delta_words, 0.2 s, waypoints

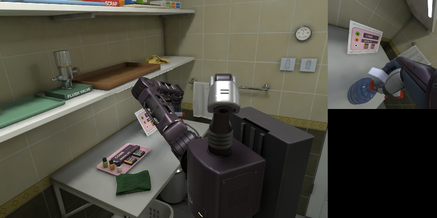R 34 521 1200, 0 100 0, -4 0 100, 20, tips 13 22 104, 18 54 105, 3 54 105, -10 53 103, -23 52 92. Base. Camera 1564, -2 37 93, 100 4 0

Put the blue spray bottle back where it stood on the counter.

R left 1 up 7 near 3 close 17t506543474i499475489m500488494r501492497l500500500 B500500500
